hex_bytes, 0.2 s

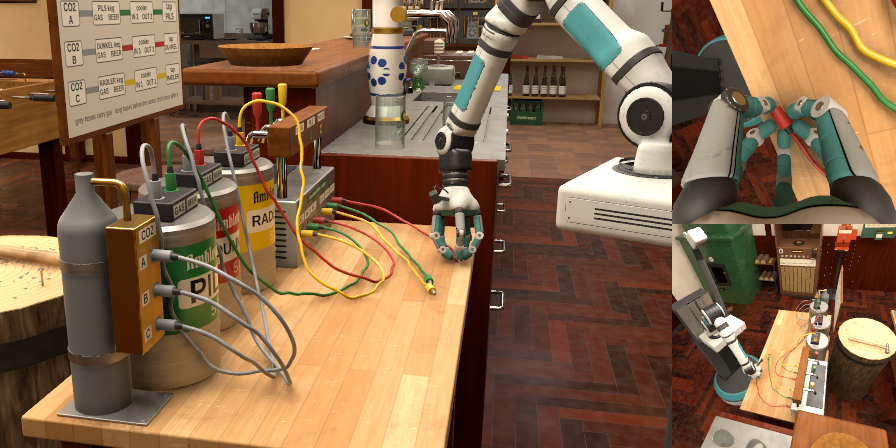R 267 531 1651, 0 93 -35, 0 35 93, 28, tips 0 -29 146, 19 -6 145, 11 15 144, -11 15 144, -17 -5 145. Base. Camera 547, 0 27 96, 100 0 0

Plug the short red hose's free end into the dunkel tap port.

8077FF7E89B7840868CF880080080080080080080480B80F7F47FB7FE7F77F2809800800800
